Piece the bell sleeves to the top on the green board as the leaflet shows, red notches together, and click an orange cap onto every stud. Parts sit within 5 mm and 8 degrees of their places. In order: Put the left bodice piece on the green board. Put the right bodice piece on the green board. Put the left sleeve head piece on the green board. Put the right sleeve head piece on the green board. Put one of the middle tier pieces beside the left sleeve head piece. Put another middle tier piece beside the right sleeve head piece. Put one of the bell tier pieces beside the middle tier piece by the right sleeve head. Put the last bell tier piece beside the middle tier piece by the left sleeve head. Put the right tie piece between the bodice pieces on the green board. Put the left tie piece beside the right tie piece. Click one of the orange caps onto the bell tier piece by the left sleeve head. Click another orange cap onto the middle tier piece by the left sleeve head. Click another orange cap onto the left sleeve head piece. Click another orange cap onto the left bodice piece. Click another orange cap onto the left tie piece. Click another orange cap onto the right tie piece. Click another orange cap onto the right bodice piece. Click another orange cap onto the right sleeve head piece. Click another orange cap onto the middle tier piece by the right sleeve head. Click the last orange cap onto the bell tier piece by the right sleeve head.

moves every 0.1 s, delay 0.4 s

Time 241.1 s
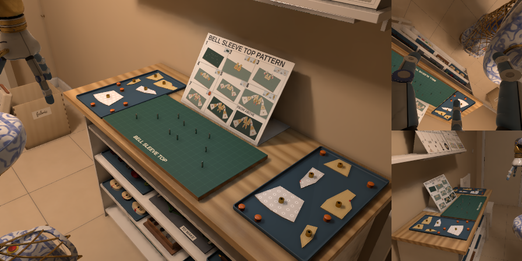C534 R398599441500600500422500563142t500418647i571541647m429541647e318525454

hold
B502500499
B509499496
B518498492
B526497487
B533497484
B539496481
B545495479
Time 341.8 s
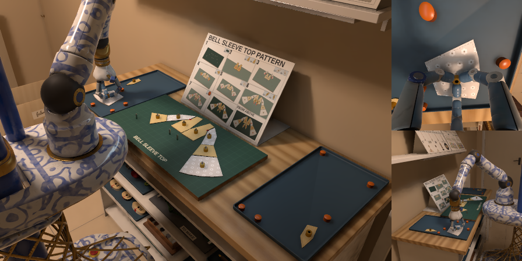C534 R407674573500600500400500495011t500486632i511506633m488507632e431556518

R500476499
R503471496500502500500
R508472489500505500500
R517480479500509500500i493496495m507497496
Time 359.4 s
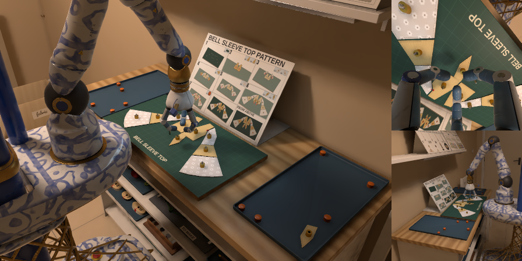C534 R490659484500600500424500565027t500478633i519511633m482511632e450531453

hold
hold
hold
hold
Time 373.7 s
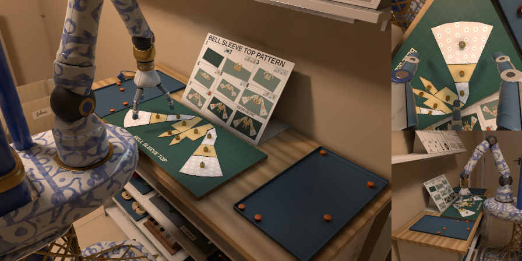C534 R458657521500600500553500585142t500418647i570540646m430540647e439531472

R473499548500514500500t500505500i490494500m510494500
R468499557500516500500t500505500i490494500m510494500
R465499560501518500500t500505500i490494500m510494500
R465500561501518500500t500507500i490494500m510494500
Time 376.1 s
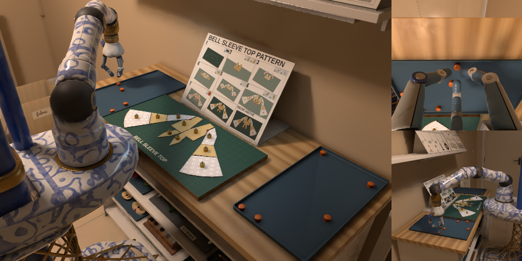C534 R412661603500600500599500517010t500484643i510506642m490506642e417581523

R493511509i502501500m498501500
R495513507
R497514504
R498510502
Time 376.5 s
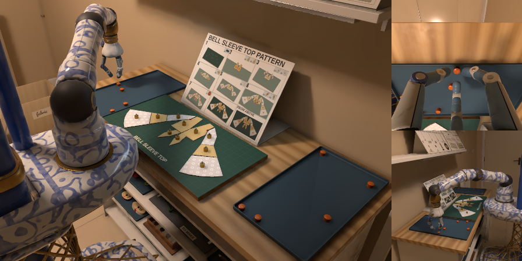C534 R411663605500600500599500517027t500478646i518510647m482510647e416585525

R500506500
R503502498
R506500494
R507500492
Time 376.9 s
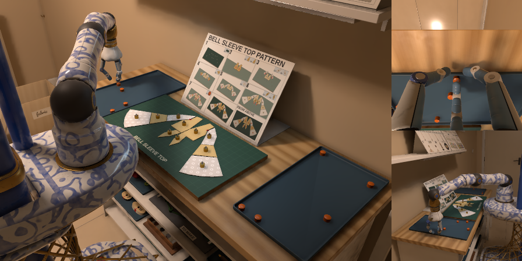C534 R409669608500600501599500517029t500478647i520511647m480511647e415594527

R507499492
R504496495
R503493497
R504490495
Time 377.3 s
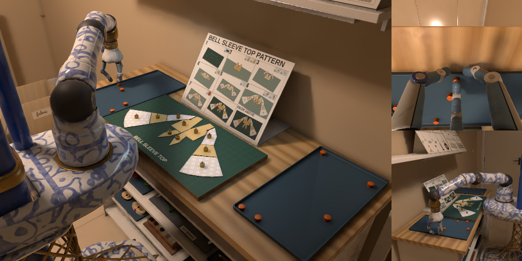C534 R410669606500600501599500517029t500478647i520511647m481511646e415591526

R508490491
R510491489
R509494490
R505497494
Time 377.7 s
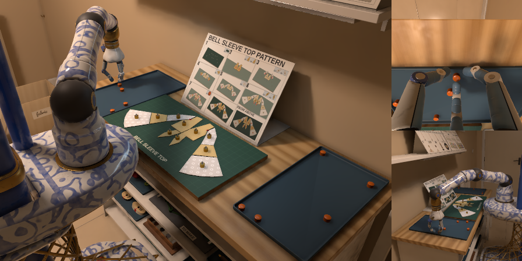C534 R412667604500600501599500517029t500478647i520511647m481511646e417584524

hold
R500499500
hold
R499500500
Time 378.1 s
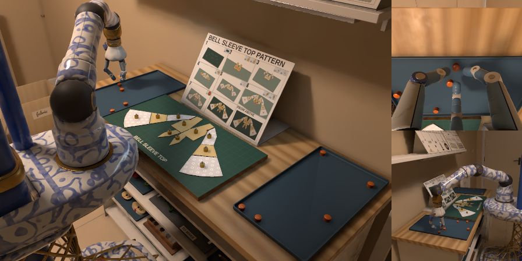C534 R415664600500600501599500517029t500478647i520511647m481511646e418577522

R498503501t500504498i495497498m504498498
R498507503499500500500t500502500i498499500m502499500
R498511503t500503499i496498498m504498498
R499513502t500506498i492496497m508495497
R499513500t500501500i499499500m501500500
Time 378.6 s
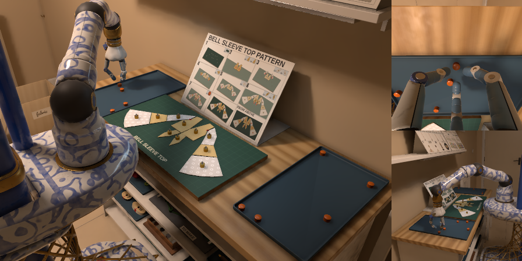C534 R415664600500600501599500517029t500478647i519511646m481511646e418577522

R500512500t500503499i496498499m503498499
R500509500t500496502i505503503m495503503
R500506500
R500503500
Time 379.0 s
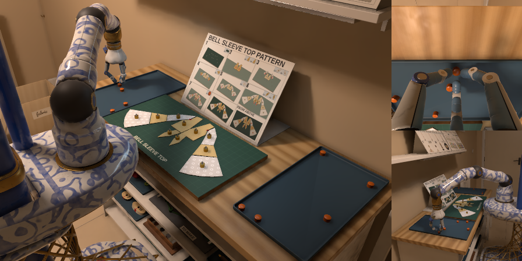C534 R415670601500600500599500517015t500484645i513507644m487507644e418582524

hold
hold
Rt500503500i497498500m503499500
Rt500505500i496497500m504498500
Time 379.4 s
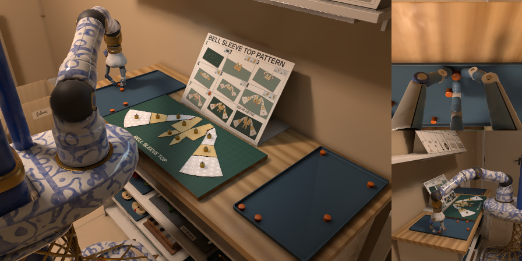C534 R414672601500600500599500517023t500480646i517510647m483510647e418583524

Ri495497500m505497500
Rt500505500i495497500m504497500
Rt500501500i499499500m501499500
Rt500506497i491495495m509495495
Rt500512493i484491489m516491489
Rt500516491i480489486m520489486
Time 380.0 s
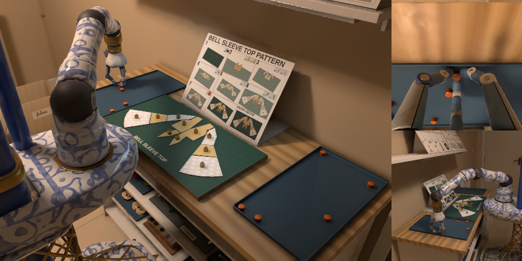C534 R415672601500600500599500517015t500485647i513507647m486508647e418583524

R500499499t500515492m519489488
R500495499i481490488
R500488500
R501477500
R502470497
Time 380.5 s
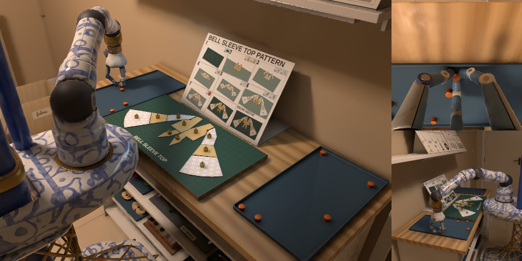C534 R414673601500600500599500517011t500486646i512506646m488507646e418583524

R505468487
R510471475
R517481459
R522492446
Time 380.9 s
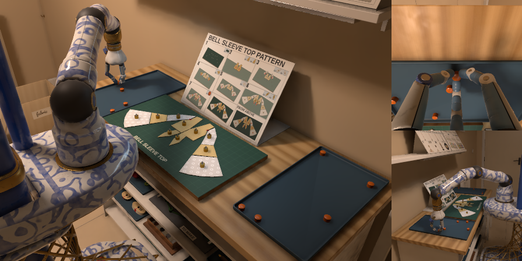C534 R415668601500600500599500517011t500486646i512506646m488507646e418580523

R525498438
R526499436
R526500435
R526500434
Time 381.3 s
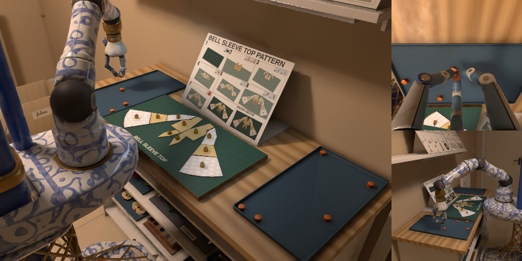C534 R418657592500600501598500517011t500486646i512506646m488507646e420564515

R526500434
R526500435
R525502438
R524504442
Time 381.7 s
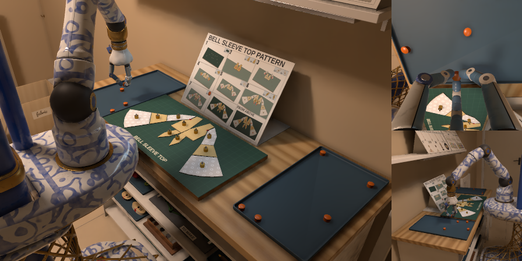C534 R428656566500600501598499518011t500486646i512506646m488507646e424545499

R519509454
R513512468
R507510484
R502506495
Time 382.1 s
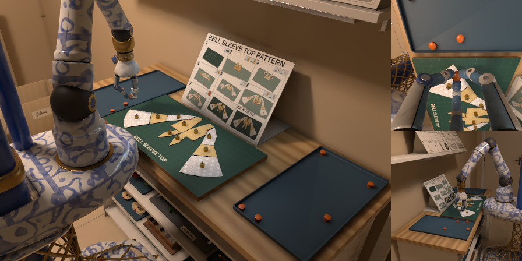C534 R440657536501600501598499518011t500486646i512506646m488507646e428533480

R500503499
hold
hold
hold
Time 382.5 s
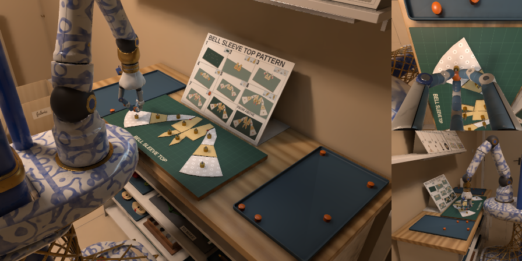C534 R444660524500600501598499518011t500486646i512506646m488507646e430532478

R500501500500500501500
R500502500i482490489
R501503500
R500504500
R500505500
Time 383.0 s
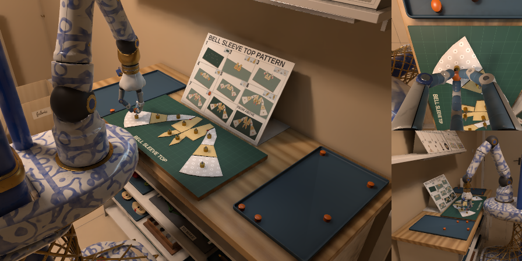C534 R444661524501600500598499517011t500486646i512506646m488507646e430532478

R500505500
R500505500
R500505500
R500506500
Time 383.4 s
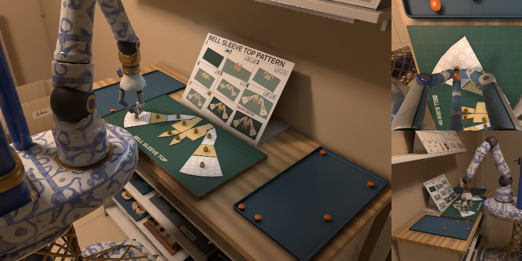C534 R444663524500600500598500517011t500486646i512506646m488507646e431533480

R500506500
R500505499
R500506500
hold
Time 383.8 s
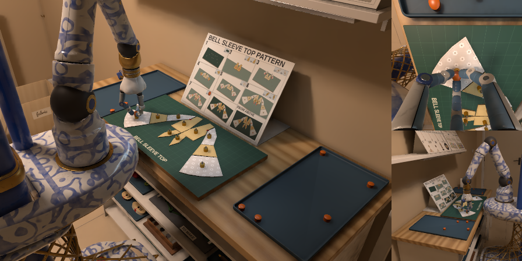C534 R444665524500600500598500517011t500486646i512506646m488507646e431534481

hold
R500501499
R500498499
R500496499
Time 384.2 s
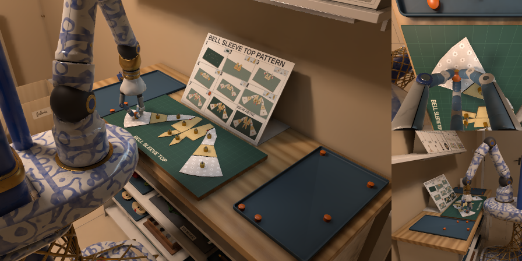C534 R444666524500600500598500517011t500486646i511506645m488507646e432534482

R500494500
hold
hold
hold
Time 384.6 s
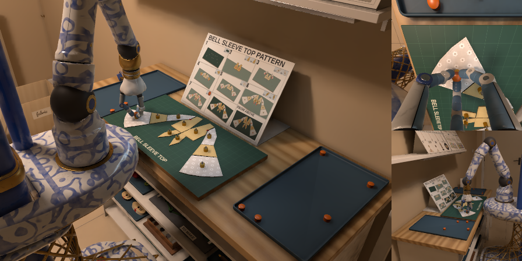C534 R444665524500600500598500517011t500486646i512506646m488507646e431534481

R500497500t500511494i486492491m514490491
R500498500t500504498i495497497m505497497
Rt500499500i501500500m500501500
R500496499t500499500i501501500m499501500
R500492499t500498500i501501500m499501500
R500489499t500498500i502501500m498501500
R500484500t500495500i505503500m495502500
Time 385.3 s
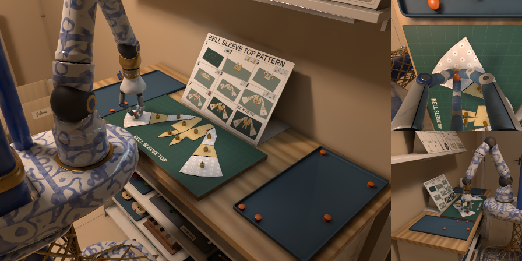C534 R444665524500600500598500517013t500486646i512507646m487508646e431534481

R499480503t500495500i505503500
R496485511i504503500
R491493523t500498500m498501500
R485499539
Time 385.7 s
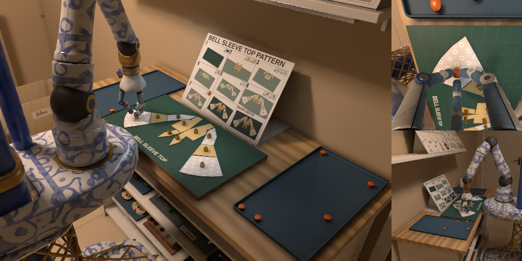C534 R444662524500600500598500517017t500484646i514508646m485509647e431533479

R479500552t500499501
R475500560
R474500563
R475500564
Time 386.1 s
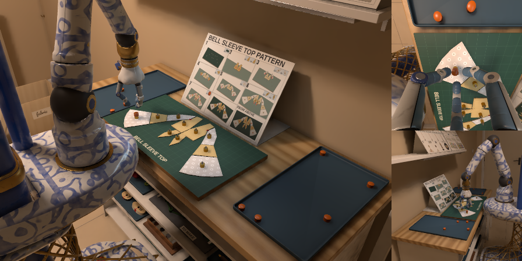C534 R442656531500600500598500517027t500479646i519511647m481511647e429533480

R474500564
R474501563
R476504558
R481509547
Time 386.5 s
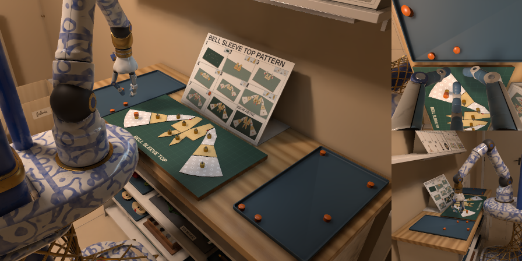C534 R432656556500600499598500517029t500478647i519511647m481511647e425542496

R487513533
R494511517
R498507507
R500503501
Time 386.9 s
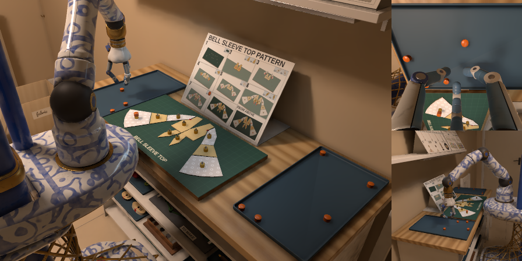C534 R423657578500600499598501517029t500478647i519511647m481511647e422554508

hold
hold
hold
R500500500
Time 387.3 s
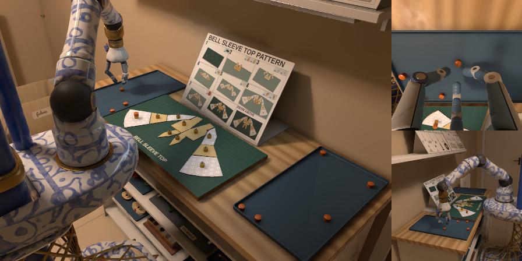C534 R419661587499600499598501517029t500478647i519511647m481511647e421562514

R500501501
R499504503
R499508505500500499500
R499511505
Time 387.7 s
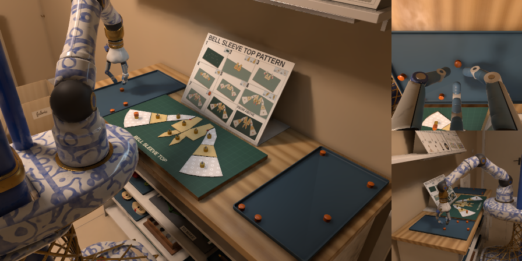C534 R420661587499600500598501517029t500478647i519511647m481511647e421562514

R499514503
R500516502
R500515501
R500513500
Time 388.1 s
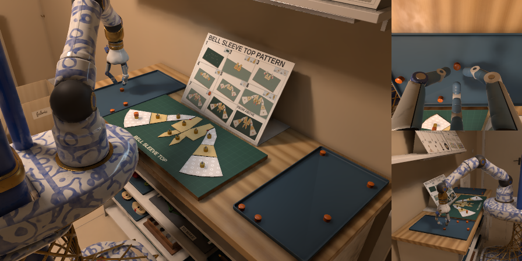C534 R419664589500600500598500517029t500478647i519511647m481511647e420564515

R500510499
R500507500
R500504500
hold
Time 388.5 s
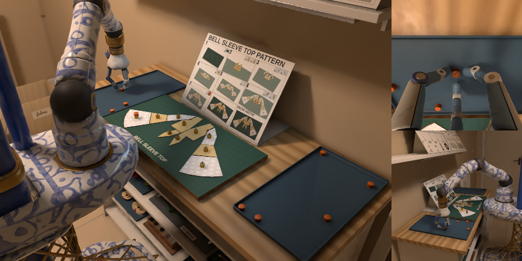C534 R419671589500600500599500517029t500478647i519511647m481511647e420568518

Rt500499500
hold
hold
Rt500504500i496497500m504498500
hold
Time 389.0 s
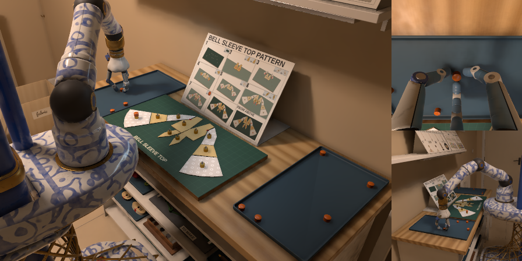C534 R419672589500600500598500517028t500478646i519511647m481511647e420569518

Rt500504500i496497500m504498500
Rt500504500i496498500m504498500
Rt500504500i496498500m504498500
Rt500504500i496498500m504498500
Rt500502500i498499500m502499500
Rt500505497i493496496m507496496
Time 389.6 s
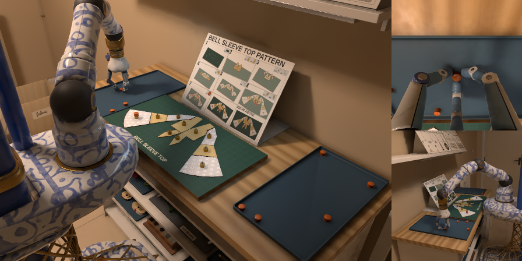C534 R419672589500600500599500517021t500482646i516509646m484509646e420569518

Rt500511494i485492491m514492491
Rt500515492i480489487m520489487
R501498500m519489488
R501493500
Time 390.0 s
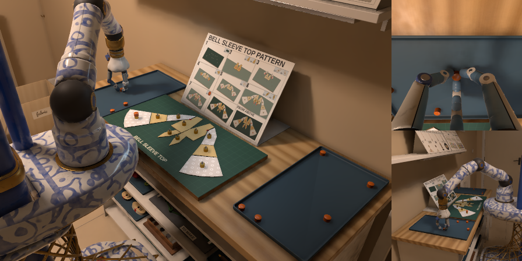C534 R419672589500600500599500517015t500485647i513507647m486508647e420569518

R500485500m518490489
R500475499
R503470494
R509469487
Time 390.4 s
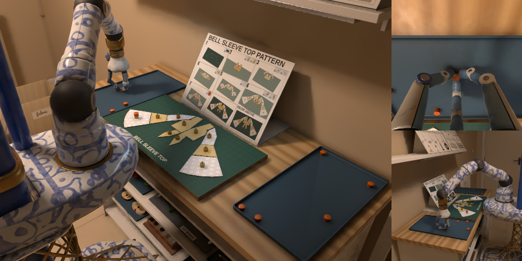C534 R419672589500600500599500517012t500486646i512507646m488507645e420569518

R518475475
R528485461
R535493452
R538498447
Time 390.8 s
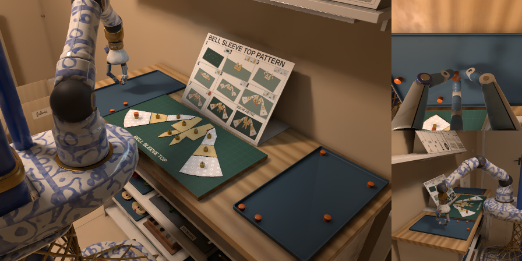C534 R421660587500600501598500517012t500486646i512507646m488507645e421561513

R539500444
R539500444
R539500444
R539500445
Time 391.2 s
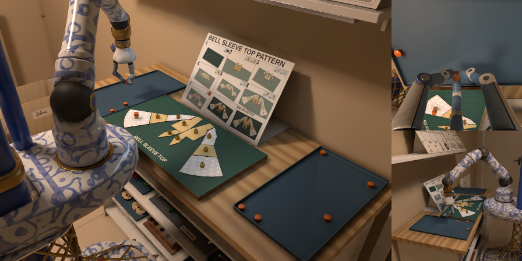C534 R434656569500600501598499517012t500486646i512507646m488507645e426547501

R539501445
R538503447
R533506455
R523510467
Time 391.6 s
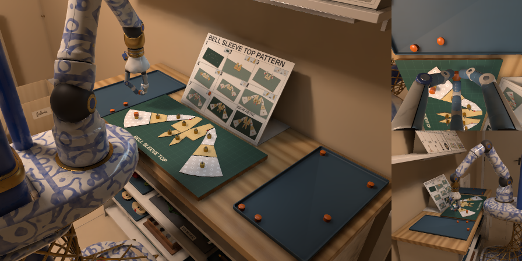C534 R448656548500600501598499517012t500486646i512507646m488507645e431539491

R514511480
R507509491
R502505498499500500500
hold
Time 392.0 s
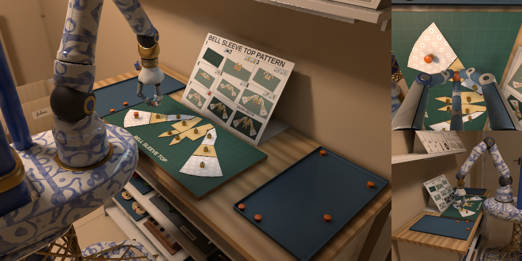C534 R462658528500600501598500517012t500486646i512507646m488507645e436534480

R500500500
hold
hold
R500501500
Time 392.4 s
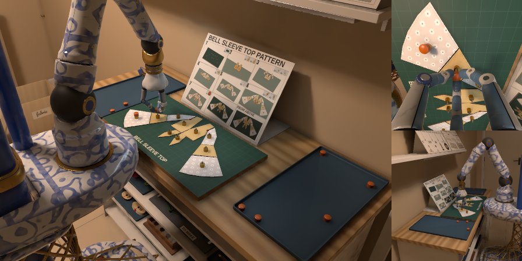C534 R464661524500600500598500518012t500486646i512507646m488507645e439535480

R500502501
R500503501
R500504500
R500504500
R500504500
R500505500
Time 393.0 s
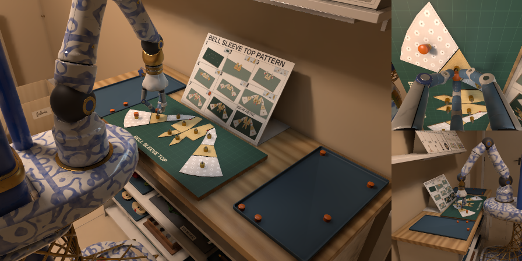C534 R464662524500600500598500517012t500486646i512507646m488507645e439535480

R500506500
R500506500
R500506500
R500505500
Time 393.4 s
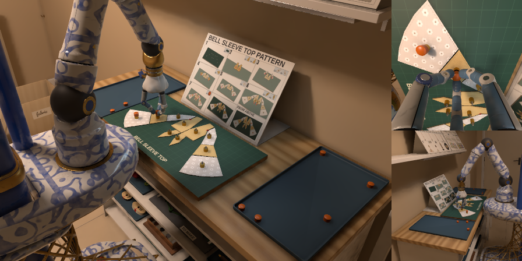C534 R464664524500600500598500518012t500486646i512507646m488507645e440536482

R500506500
hold
hold
R500501499i483490489m518489489
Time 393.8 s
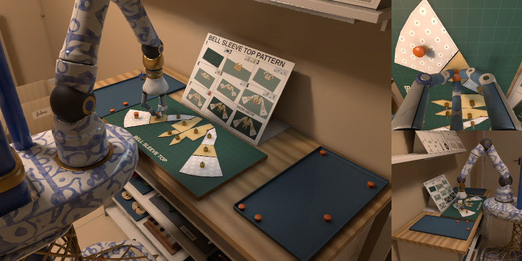C534 R464665525500600500598500518011t500486645i512506646m488507645e440537483

R500498499
R500495499
R500494500
R500495500
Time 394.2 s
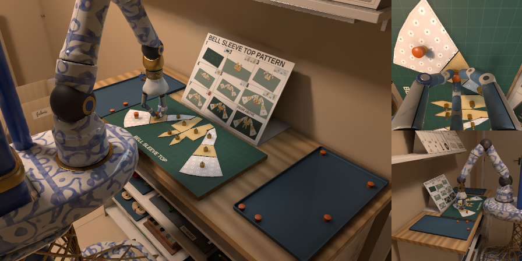C534 R464666525500600500598500518011t500486645i512506645m488507645e440537483

hold
hold
R500497499t500508496i491495495m510494495
R500498499t500501500i499500500m501500500
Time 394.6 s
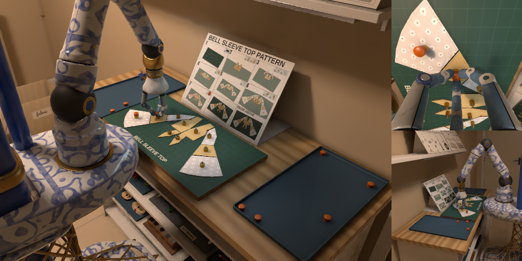C534 R464665525500600500598500518012t500485646i512506645m487507646e440536482

R500497500t500499500i501500500m499500500
R500496500t500498500i501501500m499501500
R500493500t500498499i501501499m498501499
R499490499t500498499i502501499m498501499
R499484500t500496500i505503500m496503500
R498480501500499501500t500496501i505503501
R493485506500494501500i504503501m497502500
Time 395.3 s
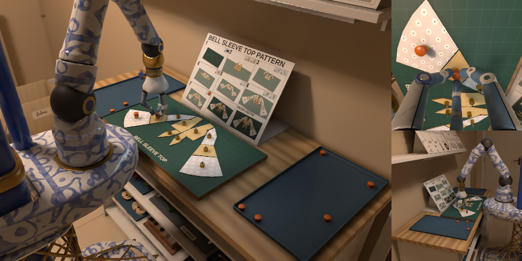C534 R464664525500600500598500517016t500483646i513507646m486508647e440536482

R485493513500487500500t500498500m498501500
R473498524500477500500
R463500533500469500500t500499500
R456501538500463500500
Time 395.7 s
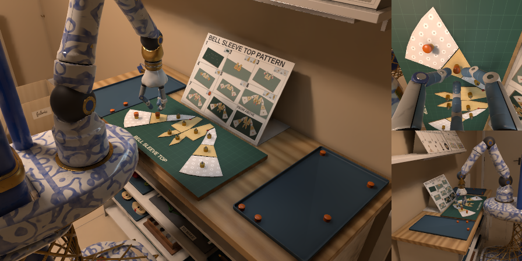C534 R463657525500600500598500521026t500479647i518510646m482511646e437533477

R454500540500461500500
R454501540500462500500
R458504537500465500500
R467508529500472500500
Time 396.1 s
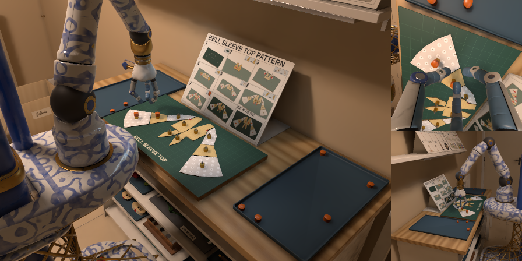C534 R451656536500600500585500552028t500478646i519511646m481511646e435534480

R477511520501480500500e501513517
R488510510501489501500
R496507503
hold
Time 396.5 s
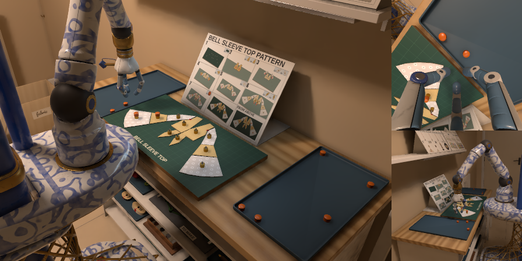C534 R433657552500600499547501588028t500478646i519511646m481511646e432539490

hold
hold
hold
R499503501
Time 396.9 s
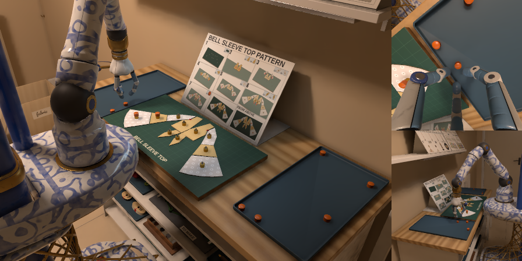C534 R429661556500600500534500594028t500478646i519511646m481511646e433543495

R499506502
R499510503
R499513502
R499515501
R499515500
